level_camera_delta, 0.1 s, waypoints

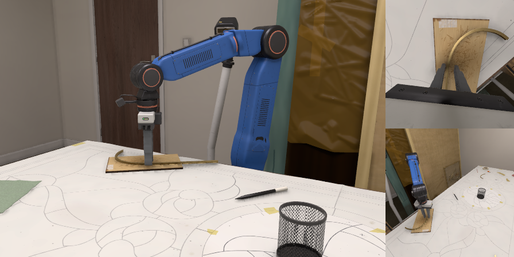R -144 357 1086, 0 100 1, -4 -1 100, 28. Camera 379, 0 22 97, 100 0 0

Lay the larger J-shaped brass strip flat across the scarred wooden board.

R503489496500500500500
